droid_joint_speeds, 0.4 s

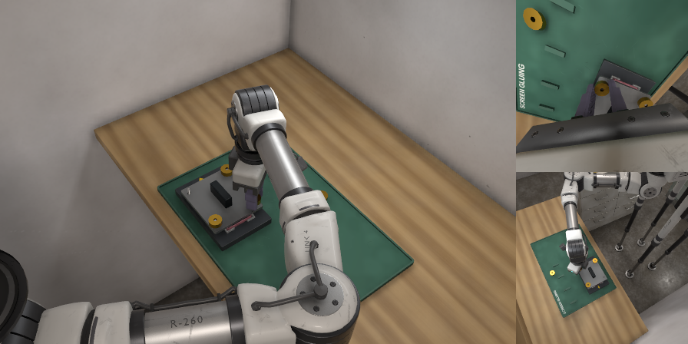R joints 22 90 -88 105 -89 92 125, 666 247 53, 0 0 -100, -67 -74 0, 25. Torso joints 633. Base. Camera 399 -345 819, 29 62 -73, 91 -41 1

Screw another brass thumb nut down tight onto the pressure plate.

[0.00, 0.02, -0.01, 0.00, 0.01, -0.02, 1.14, 0.64, 0.000, 0.000, 0.000, 0.000]
